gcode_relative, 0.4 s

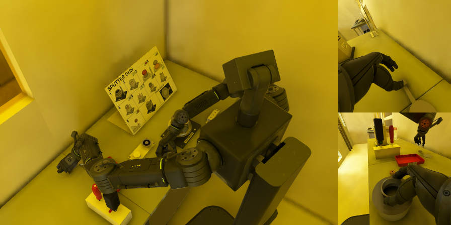R 340 81 70, -58 29 -76, 44 90 1, 55, tips 13 6 105, 20 72 105, 6 74 105, -8 34 55, -17 32 50. L 618 464 69, 40 4 -91, 11 -99 0, 36, tips 12 -15 104, 20 -63 105, 5 -64 105, -8 -33 56, -18 -33 50. Base. Camera -237 588 1249, 50 -44 -75, -66 -75 0

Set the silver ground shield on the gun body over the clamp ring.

T1 G91 G1 X0.2 Y-0.1 Z12.8 A0.0 B0.0 C0.0 S37.7
T1 M100 (thumb) 1.1 15.9 -5.4
T1 M100 (index) -1.0 -8.6 -1.5
T1 M100 (middle) -0.3 -9.3 -2.0
T1 M100 (ring) 0.0 0.0 -2.5
T1 M100 (little) 1.5 0.2 -3.0
T2 G91 G1 X0.0 Y0.0 Z0.0 A0.0 B0.0 C0.0 S36.0
